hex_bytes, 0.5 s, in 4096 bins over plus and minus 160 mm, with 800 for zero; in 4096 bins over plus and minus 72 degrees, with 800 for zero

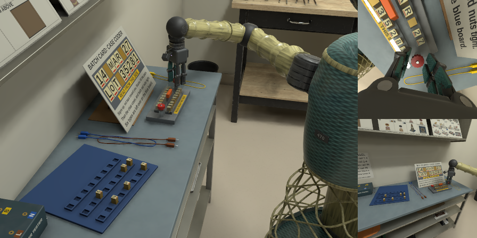R -2 864 1730, 0 100 0, -55 0 83, 39. Base. Camera 939, 0 52 85, 100 -1 0

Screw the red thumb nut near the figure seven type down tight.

7FB7FC803802800814FFF800800800
